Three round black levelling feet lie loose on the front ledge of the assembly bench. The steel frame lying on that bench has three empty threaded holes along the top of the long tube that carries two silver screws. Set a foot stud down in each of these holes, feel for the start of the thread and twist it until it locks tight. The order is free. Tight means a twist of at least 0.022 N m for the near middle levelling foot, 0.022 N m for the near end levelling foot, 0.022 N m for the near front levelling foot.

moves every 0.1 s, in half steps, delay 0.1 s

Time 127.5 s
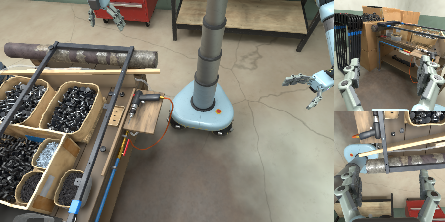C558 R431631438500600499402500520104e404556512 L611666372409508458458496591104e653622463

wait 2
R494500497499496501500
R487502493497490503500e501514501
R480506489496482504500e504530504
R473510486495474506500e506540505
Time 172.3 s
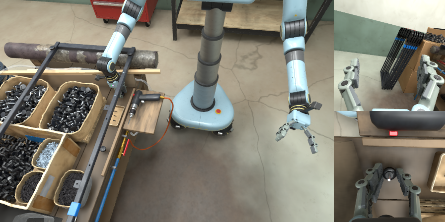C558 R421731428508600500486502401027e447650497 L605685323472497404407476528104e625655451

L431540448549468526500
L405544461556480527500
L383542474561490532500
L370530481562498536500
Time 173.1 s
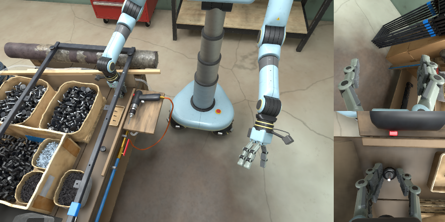C558 R421731428508600500486502401027e447650497 L563695311470562428429435473104e597647429

L405452521568504536500
L408438532566506531500
L417426540565508527500
L425418548560510523500
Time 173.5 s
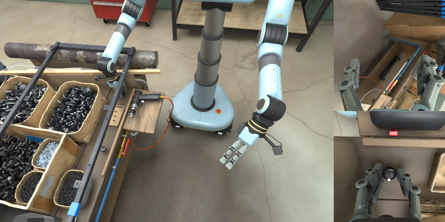C558 R421731428508600500486502401027e447650497 L546685316454578458442438448104e592638419

L436412555557512518500
L446410559551512512500
L458410557547514508500
L468414555543514504500
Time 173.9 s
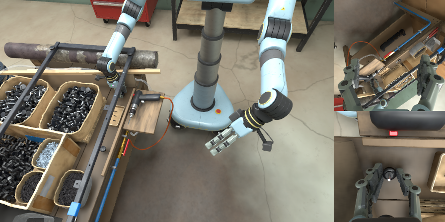C558 R421731428508600500486502401027e447650497 L533667327443582493443454432104e587625409

L478420550538514503500
L485430546533512500500
L492440539525510499500
L495452528520508499500
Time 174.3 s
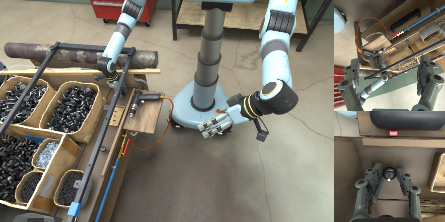C558 R421731428508600500486502401027e447650497 L528650338442579520437472428104e583613402

L498466520514506499500
L500478511510504498500
L502492507
hold
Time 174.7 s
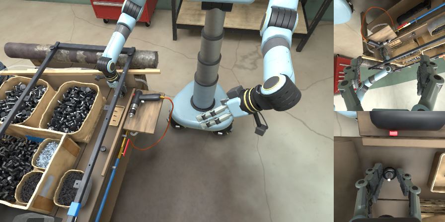C558 R421731428508600500486502401027e447650497 L527645341443578528434478428104e582610401

hold
hold
R499482501 L500500500500500500460
R499460501 L500498500500500500460
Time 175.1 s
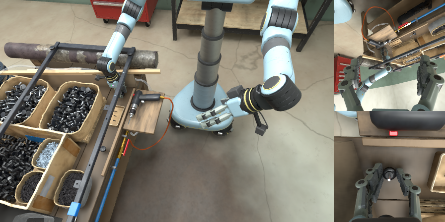C558 R421731428508600500486502401027e447650497 L527645341443578528434478428104e582610401

R494442500 L500498500500500500460
R494432503 L501498501500500500460
R496418502 L501500501500500500461
R497404500
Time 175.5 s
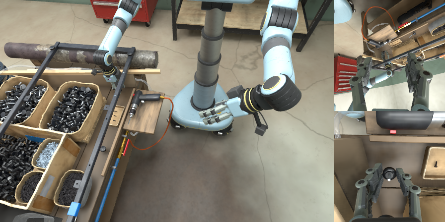C558 R420719428508600500485501401027e442647502 L527645341443578528434478428060e582610401

R499396501 L500500500
R500390500
R500388500
R500386500
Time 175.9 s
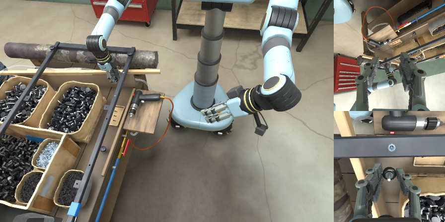C558 R420697428508600500486501401027e433639506 L527645341443578528434478428042e582610401

R500388500
R503392497
R520410481494494495500
R545434460487486491500
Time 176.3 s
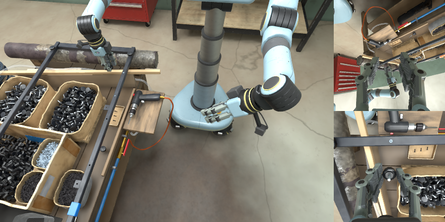C558 R421675428508600500486501401027e421627507 L527645341443578528434478428042e582610401

R574464435478478488500
R594484416471474487500
R604494408467472486500
R607496408466470487500
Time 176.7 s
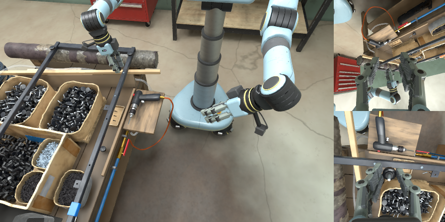C558 R439668411520597484504483402027e430637497 L527645341444578528434478428042e582610401

R607496408466470490500
R607496408464470492500
R605494407464470494500
R604494408464470494500
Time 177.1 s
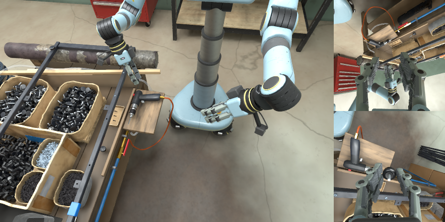C558 R461667393531589467523459412027e451650484 L527645341444578528434478428042e582610401

R605494409465470497500
R604496411466470499500
R604496411465470500500
R604496411463470501500 L497504503
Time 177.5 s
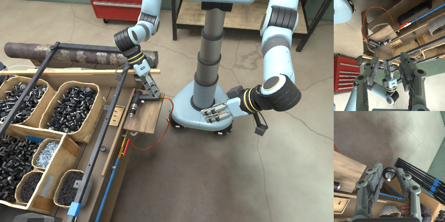C558 R480667376540581456538442428027e468654474 L527645341444578528434478428042e582610401

R604496411462470503500 L482522511
R604494411462470503500 L467544518500502503500
R603496412462470506500 L458554521
R596496420465472506500 L461550519
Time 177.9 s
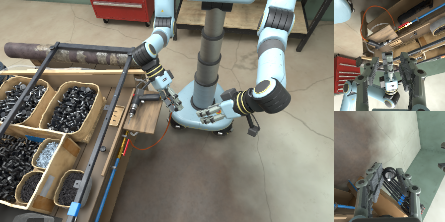C558 R504666355550567445554426459027e491652461 L522653344443577528434477429042e580612403

R562496448476482505500 L478530512
R523498481 L492510506
L500498500499498499500
hold
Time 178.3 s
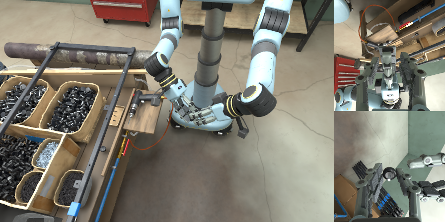C558 R513665348553562443558424471027e496649457 L519657345443577528434477429042e578613404

hold
L501500501
hold
L496508504
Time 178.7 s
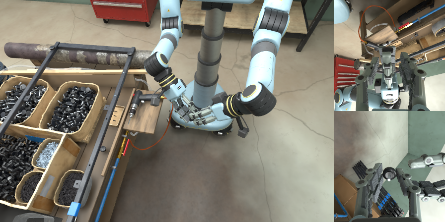C558 R512665349553562443558424471027e496650457 L519657345443577528434477428042e578613404

L489522509
L486530512
L485528513
L485522511
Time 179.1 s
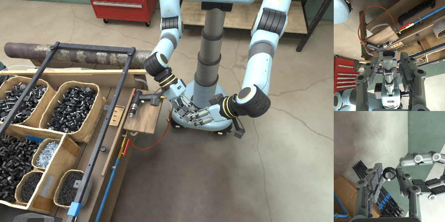C558 R512665349553562443558424471027e496650457 L517661347443577528434478428042e577614405

L485520508
L489516506
L490512505
L494506503
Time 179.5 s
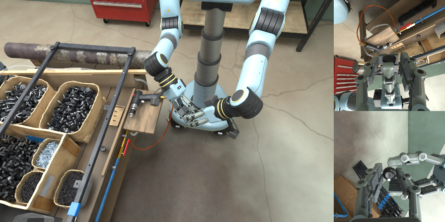C558 R512665349553562443558424471027e496650457 L514665348443577528434478428042e576615406

hold
hold
L501500501500500500476
hold
hold
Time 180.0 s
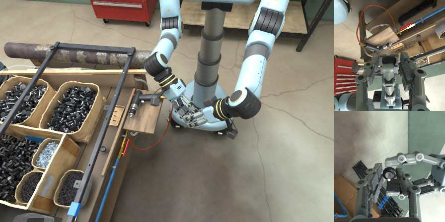C558 R512665349553562443558424471027e496650457 L513666349443577528434478428040e575615406

hold
hold
hold
hold
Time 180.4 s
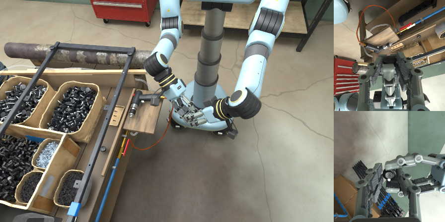C558 R512665349553562443558424471027e496650457 L514666349443577528434478428027e576615406

hold
R501500501500500500514
hold
hold
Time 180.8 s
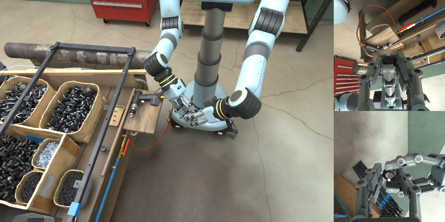C558 R512665349553562443558424471034e496650457 L514666349443577528434478428027e576615406

hold
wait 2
R495492509
R484480520
R480476522503494497500 L499498501514482494500
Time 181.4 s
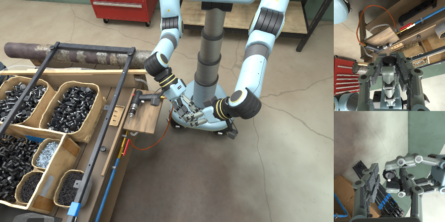C558 R512665349553562443558424471041e496650458 L514666349443577528434478428027e576615406

R481480512511484494500 L499498501536450482500
R482486502518474489500 L500500500556426472500
R483490498522470488500 L500500500561416469500
R483488498522470488500 L500498500564416469500
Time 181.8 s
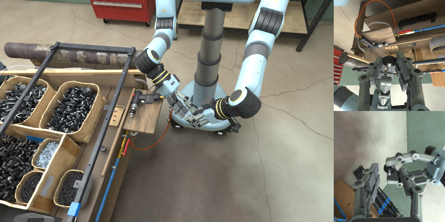C558 R508661352561564453558424471041e488648454 L513666349443577528458502409027e576615406

R482486499519472488500 L500498503564416469500
R482486499519472488500 L501498501563416471500
R482486499521470489500 L501500501561416469500
R486486501517476491500 L500500500562416468500
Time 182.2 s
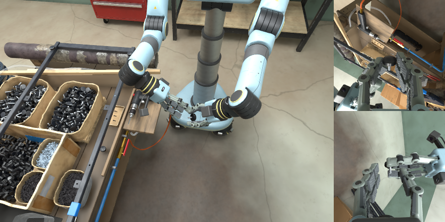C558 R505659351574563476557423472041e478638442 L513666349443577528520546413027e576615406

L500500500564414469500
L500498503564414469500
L500498503562416468500
L500498500562416468500
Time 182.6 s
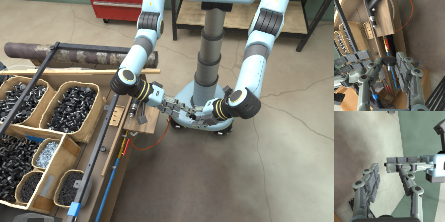C558 R503657351578561489557422472041e475630435 L513666349443578528575563477027e575615406

L500500500561416469500
R500500500 L501500501563414471500
L501498501564414469500
L501498501550434475500
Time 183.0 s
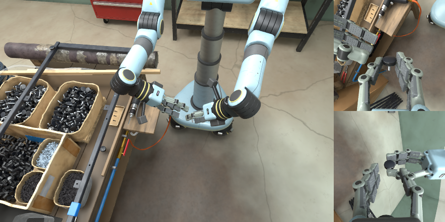C558 R503657351578561489557422472041e475630435 L513666349443578527580544541027e575615407

L500498500525466488500
hold
hold
hold
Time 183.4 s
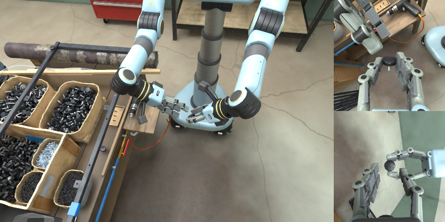C558 R503657351578561489557423472041e475630435 L513666349443578528566523572027e575615406

hold
R514508505
R529516507
R534520507
R530518500
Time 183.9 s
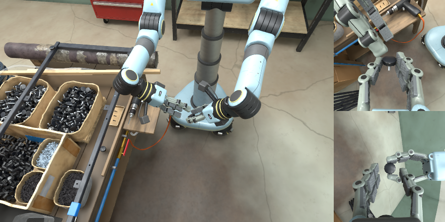C558 R506660352578561489557423472041e478632437 L513666349443578528566523572027e575615406

R521518492
R515516489
R509510490
R507506493
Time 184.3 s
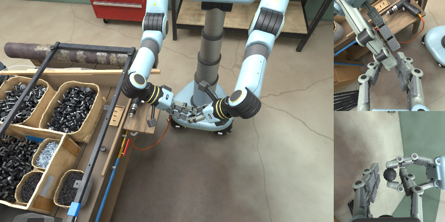C558 R510663351578561489557422472041e480631435 L513666348443578528566523571027e575615406

R504502496
hold
hold
R499498501500500500476
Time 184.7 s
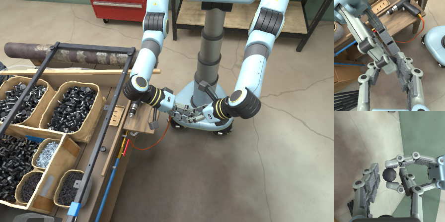C558 R511664350578561489557423472041e480630435 L513666349443578528566523571027e575615406

hold
hold
hold
hold
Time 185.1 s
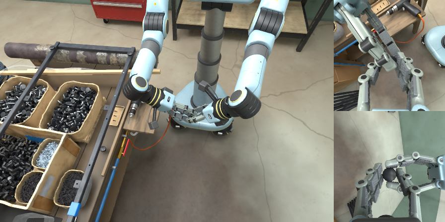C558 R511664350578561489557422472027e480630435 L513666349443578528566523571027e575615406

hold
hold
hold
L501500501500500500517
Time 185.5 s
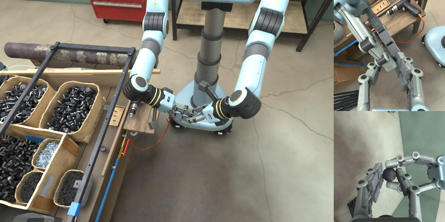C558 R511664350578561489557422472027e480630435 L513666349443578528566523571027e575615406

hold
hold
L499498501
hold
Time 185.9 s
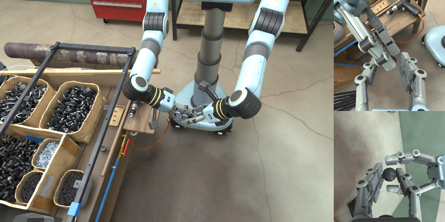C558 R511664350578561489557423472027e480630435 L514666349443578528566523572044e576615406

hold
L508490497
L519472491
R480486492512516505500 L531454487
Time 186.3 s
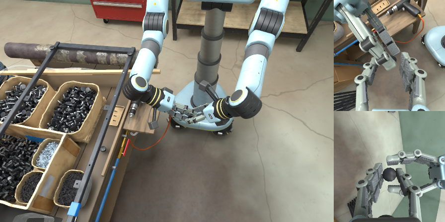C558 R511664350578561489557422472027e480630435 L514665348443578528566523572044e576615406

R443466480534544513500 L536446487
R414446469550566516500 L539436493
R404440466552578515500 L542420495
R402440464547582514500 L544410497497496503500
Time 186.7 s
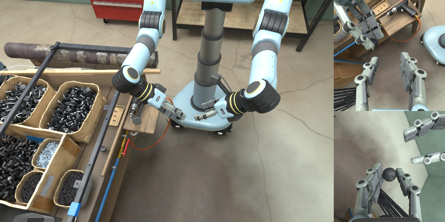C558 R496655344565573479543442431027e475627433 L523651346443578527566523572044e580616405

R404440466544586511500 L545408498490490507500
R402440467540588507500 L545408498485484513500
R405440467534590504500 L544406497481482518500
R402440467528592502500 L545406495484482518500
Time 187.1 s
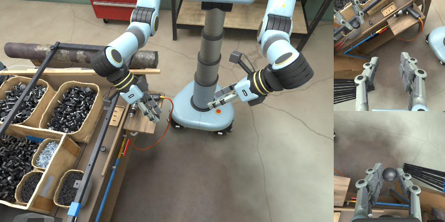C558 R478644338547582469499465406027e471622430 L531634345436576515558533575044e584621406

R404438466523594499500 L545408495487484518500
R402438467517594497500 L545408495491488516500
R404438466514596494500 L544406497491490516500
R404440466508596491500 L545404498494492516500
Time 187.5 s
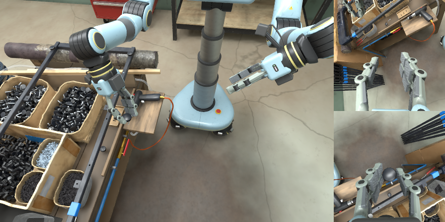C558 R456630330522588457433481428027e464610425 L542612344427568500544548576044e596623405

R404438466501596490500 L545404498495492514500
R404438468497596489500 L537426499496494510500
R402438467491596486500 L517462499
R402438467485594484500 L503490500
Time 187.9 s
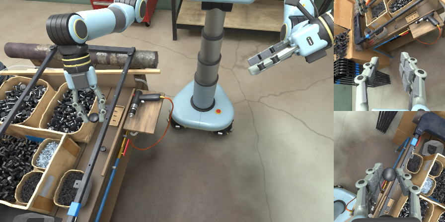C558 R436617323497586449401489487027e461598422 L549598343422563494537553576044e603618401

R402438467481592482500
R424450476482572487500
R464472489490538493500
R493492496
